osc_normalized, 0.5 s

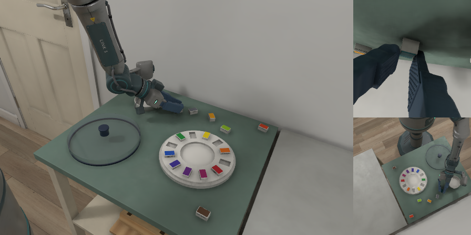R 626 -389 805, 41 -71 -58, 86 50 0, 17. Base. Camera -150 -476 1336, 79 9 -60, 14 -99 4

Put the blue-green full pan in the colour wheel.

[-0.082, -0.008, 0.159, 0.004, -0.015, -0.121, 0.74, 0.000, 0.000, 0.000]
